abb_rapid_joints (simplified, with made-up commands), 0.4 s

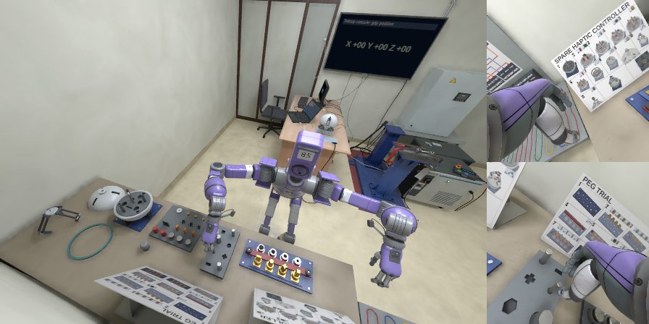R joints 144 68 -96 99 78 -67 34, 595 -334 115, 0 0 -100, 100 -1 0, 28, tips 15 25 125, 23 68 126, 7 68 125, -10 40 66. L joints 150 72 -78 100 86 -90 28, 530 354 243, 0 0 -100, -100 0 0, 50, tips 15 -14 124, 24 -80 125, 6 -79 125, -10 -40 66. Torso joints 256. Base. Camera 961 -102 1000, -75 -21 -63, -31 95 6
T_ROB_R: MoveAbsJ [143.6,68.2,-95.8,99.2,77.9,-67.4,34.1], v10, fine, tool0;
T_ROB_R: g_MoveTo 28.1;
T_ROB_R: Set_thumb [15.1,25.4,124.5];
T_ROB_R: Set_index [23.3,68.5,125.7];
T_ROB_R: Set_middle [6.5,68.5,125.4];
T_ROB_R: Set_ring [-9.8,40.2,66.2];
T_ROB_L: MoveAbsJ [150.1,71.5,-78.1,100.1,85.6,-89.6,28.3], v10, fine, tool0;
T_ROB_L: g_MoveTo 50.1;
T_ROB_L: Set_thumb [14.6,-14.3,124.0];
T_ROB_L: Set_index [24.1,-79.7,125.2];
T_ROB_L: Set_middle [6.0,-79.2,125.0];
T_ROB_L: Set_ring [-10.2,-40.0,66.0];
Set_torso [255.7];
Set_base [0.0,0.0,0.0];

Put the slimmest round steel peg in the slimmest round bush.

T_ROB_R: MoveAbsJ [140.3,69.3,-96.5,101.0,75.5,-64.0,35.4], v80, fine, tool0;
T_ROB_R: g_MoveTo 21.7;
T_ROB_R: Set_thumb [15.2,29.0,124.4];
T_ROB_R: Set_index [23.3,64.0,125.5];
T_ROB_R: Set_middle [6.5,64.1,125.2];
T_ROB_R: Set_ring [-10.8,40.2,66.2];
T_ROB_L: g_MoveTo 50.3;
T_ROB_L: Set_thumb [14.7,-14.2,124.0];
T_ROB_L: Set_middle [6.0,-79.9,125.0];
T_ROB_L: Set_ring [-10.2,-39.7,65.7];
Set_base [0.2,0.2,0.0];
